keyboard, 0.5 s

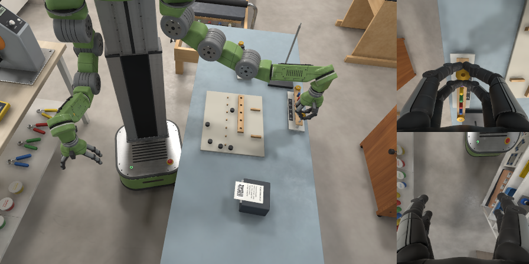R -440 1081 601, 0 100 0, 98 0 19, 126, tips 18 -74 147, 18 74 147, -18 74 147, -18 -74 147. L 541 1030 846, 0 100 0, -99 0 15, 0, tips 20 6 145, 18 -7 144, -18 -4 144, -18 5 144. Base. Camera 1143, 4 82 58, 100 -5 0

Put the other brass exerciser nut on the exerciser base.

L> f2
